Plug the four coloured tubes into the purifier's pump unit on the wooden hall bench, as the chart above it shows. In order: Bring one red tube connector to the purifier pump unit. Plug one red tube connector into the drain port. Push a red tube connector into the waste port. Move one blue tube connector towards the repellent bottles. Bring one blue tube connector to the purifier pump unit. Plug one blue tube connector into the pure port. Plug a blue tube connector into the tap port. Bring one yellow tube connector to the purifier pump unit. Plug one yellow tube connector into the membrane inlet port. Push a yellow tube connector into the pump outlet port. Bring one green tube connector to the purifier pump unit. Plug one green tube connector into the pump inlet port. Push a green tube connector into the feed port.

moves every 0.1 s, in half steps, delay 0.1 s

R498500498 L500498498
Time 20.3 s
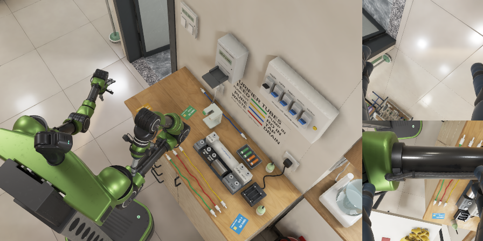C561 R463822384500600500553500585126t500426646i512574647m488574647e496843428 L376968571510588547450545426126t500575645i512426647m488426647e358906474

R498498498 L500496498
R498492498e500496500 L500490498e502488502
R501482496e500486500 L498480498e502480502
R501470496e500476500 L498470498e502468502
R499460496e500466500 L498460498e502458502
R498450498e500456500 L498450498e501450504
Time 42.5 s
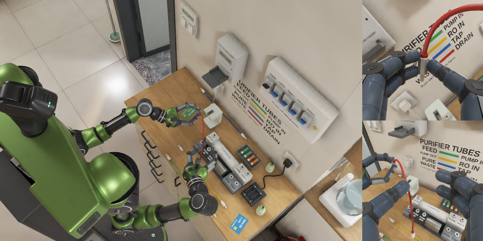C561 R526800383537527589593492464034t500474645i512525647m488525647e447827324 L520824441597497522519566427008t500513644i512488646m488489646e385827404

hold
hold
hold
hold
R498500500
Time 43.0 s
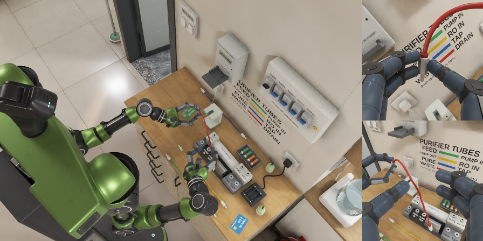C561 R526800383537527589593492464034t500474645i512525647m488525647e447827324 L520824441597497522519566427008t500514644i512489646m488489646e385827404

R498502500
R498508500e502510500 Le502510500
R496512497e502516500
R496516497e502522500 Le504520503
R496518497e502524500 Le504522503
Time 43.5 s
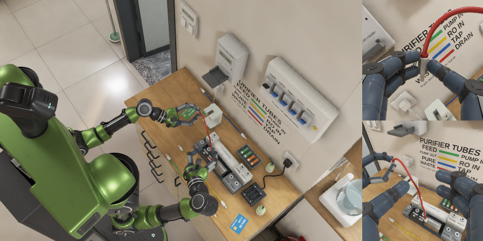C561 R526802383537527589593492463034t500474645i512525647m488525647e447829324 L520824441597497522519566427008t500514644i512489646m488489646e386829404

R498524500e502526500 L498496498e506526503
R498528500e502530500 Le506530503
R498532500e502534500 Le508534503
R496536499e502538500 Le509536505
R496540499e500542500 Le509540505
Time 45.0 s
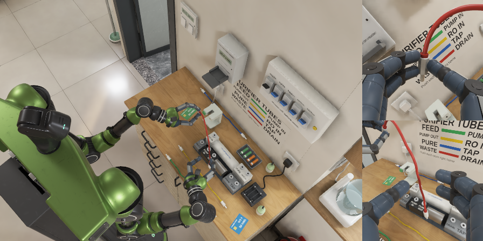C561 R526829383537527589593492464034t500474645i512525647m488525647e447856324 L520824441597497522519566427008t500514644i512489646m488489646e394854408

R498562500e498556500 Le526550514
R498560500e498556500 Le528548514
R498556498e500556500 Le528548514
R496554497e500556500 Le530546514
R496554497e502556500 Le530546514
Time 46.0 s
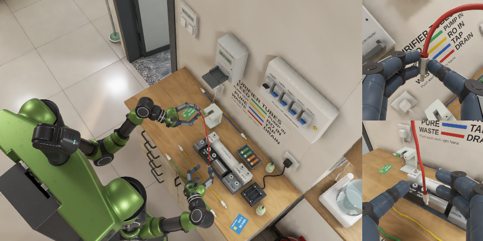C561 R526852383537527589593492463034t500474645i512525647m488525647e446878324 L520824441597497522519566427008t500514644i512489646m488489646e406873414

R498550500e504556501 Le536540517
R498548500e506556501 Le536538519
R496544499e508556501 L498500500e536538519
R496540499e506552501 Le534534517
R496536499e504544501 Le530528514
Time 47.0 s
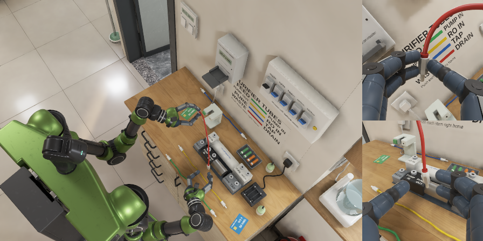C561 R526868383537527589593492463034t500474645i512525647m488525647e447896324 L520824441597497522519566427008t500514644i512489646m488489646e417884420

R498512500e500514500
R496508499e500510500 L496500499
hold
hold
R498500500
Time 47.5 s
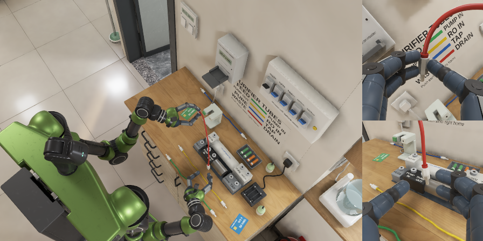C561 R526870383537527589593492463034t500474645i512525647m488525647e447898324 L520824441597497522519566427008t500514644i512489646m488489646e419885420

hold
hold
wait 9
Lt500479491i500521489m500521489
hold
hold
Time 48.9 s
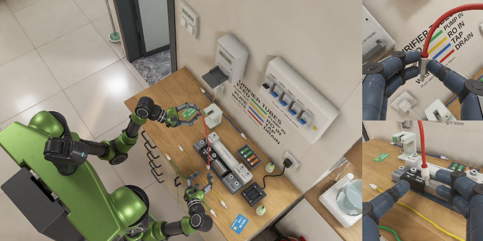C561 R526870383537527589593492463034t500474645i512525647m488525647e447898324 L520824441597497522519566427008t500514645i512489646m488489646e418885420

hold
hold
Lt500477489i500519490m500519490
hold
hold
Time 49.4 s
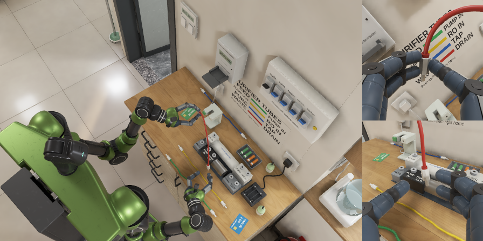C561 R526870383537527589593492463034t500474645i512525647m488525647e447898324 L520824441597497522519566427008t500515645i512490645m488490645e418885420

hold
hold
hold
hold
hold
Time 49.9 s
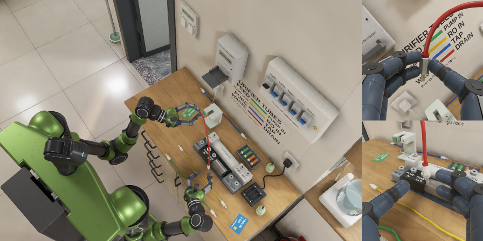C561 R526870383537527589593492463034t500474645i512525647m488525647e447898324 L520824441597497522519566427008t500515645i512490645m488490645e418885420

hold
hold
hold
hold
hold
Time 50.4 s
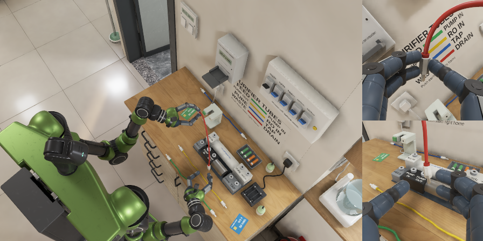C561 R526870383537527589593492463034t500474645i512525647m488525647e447898324 L520824441597497522519566427008t500515645i512490645m488490645e418885420

hold
hold
Lt500476488i500518491
hold
hold
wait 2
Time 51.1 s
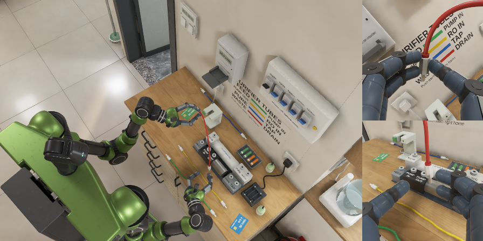C561 R526870383537527589593492463034t500474645i512525647m488525647e447898324 L520824441597497522519566427008t500515645i512490645m488490645e418885420

hold
hold
hold
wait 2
R512498516497500495500
R528498530491498491500
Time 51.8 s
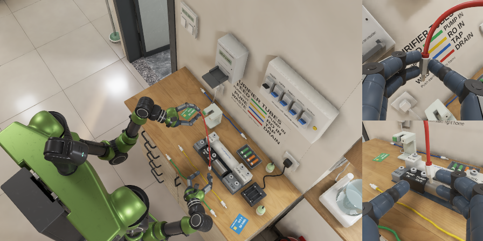C561 R526870383537527589593492463034t500474645i512525647m488525647e448898324 L520824441597497522519566427008t500515645i512490645m488490645e418885420

R535500541489498490500
R533504543491496493500
R523506539
R517508535 Li500518492m500518491
R509506525
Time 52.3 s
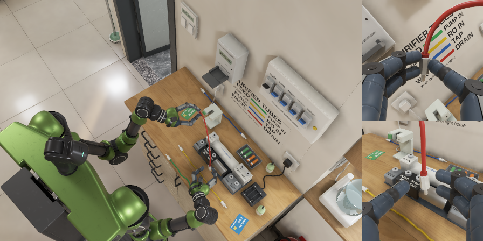C561 R532871391537530588593485466034t500474645i512525647m488525647e456898324 L520824441597497522519566427008t500515645i512490645m488490645e418885420

hold
hold
hold
hold
hold
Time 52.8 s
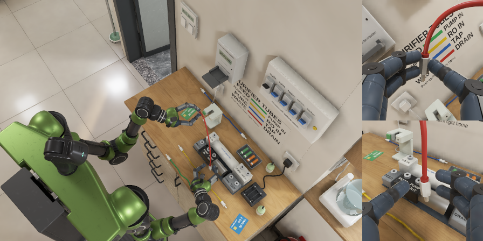C561 R533871393537530588593485466034t500474645i512525647m488525647e457898324 L520824441597497522519566427008t500515645i512490645m488490645e418885420

hold
hold
hold
hold
hold
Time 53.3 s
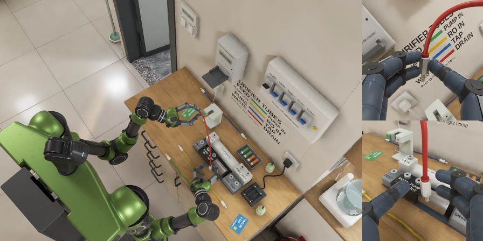C561 R533871393537530588593485466034t500474645i512525647m488525647e457898324 L520824441597497522519566427008t500515645i512490645m488490645e418885420

hold
R502498498t500504500i500495500m500495500
R506498499
Rt500504500i500495500m500495500
Rt500504500i500495500m500495500
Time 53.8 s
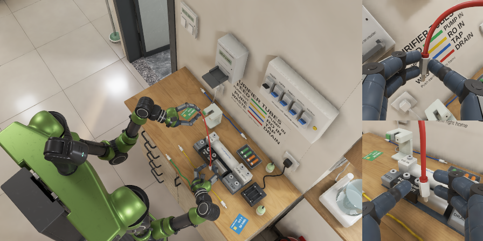C561 R534871393537530588593485466026t500477645i512521647m488521647e458898324 L520824441597497522519566427008t500515645i512490645m488490645e418885420

R500498500t500504500i500495500m500495500
Rt500504500i500495500m500495500
Rt500504500i500495500m500495500 Lt500475488m500518492
Rt500504500i500495500m500495500
Rt500504500i500495500m500495500
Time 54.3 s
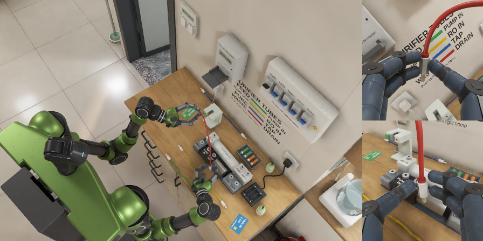C561 R534871393537530588593485466014t500483645i512514647m488514647e458898324 L520824441597497522519566427008t500515645i512490645m488490646e418885420

Rt500504500i500495500m500495500
Rt500499500i500494500m500499500
Rt500506498i500495498m500495498
Rt500518491i500487493m500485493
Rt500530483i500480488m500477488
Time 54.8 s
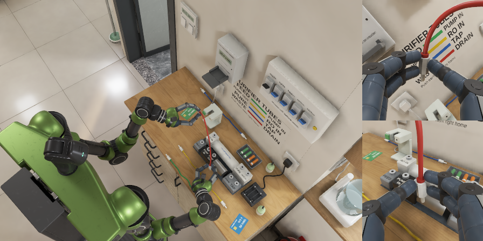C561 R534871393537530588593485466009t500485645i512510647m488511647e458898324 L520824441597497522519566427008t500515645i512490646m488490646e418885420

Rt500532481i500475486m500474486
Rt500526487i500479490m500478490
Rt500521490i500482492m500481492
hold
Rm500481491
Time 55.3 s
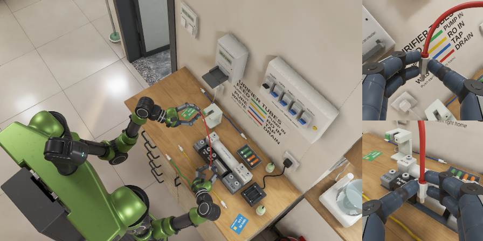C561 R534871393537530588593485466007t500487644i512511647m488511647e458898324 L520824441597497522519566427008t500514645i512489646m488490646e418885420

hold
hold
hold
hold
hold
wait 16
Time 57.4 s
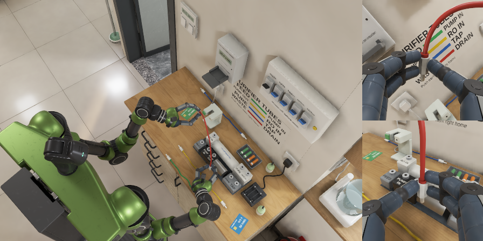C561 R534871393537530588593485466007t500487644i512511647m488511647e458898324 L520824441597497522519566427007t500514645i512489646m488489646e418885420

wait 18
R532500488504504499500 L512530473488506498500
R566502477508506499500 L527562447478512499500
R593502466510508497500 L540590427468516500500
R602502461510510497500 L545598419466518499500
R606502460512510498500 L546602417464520501500
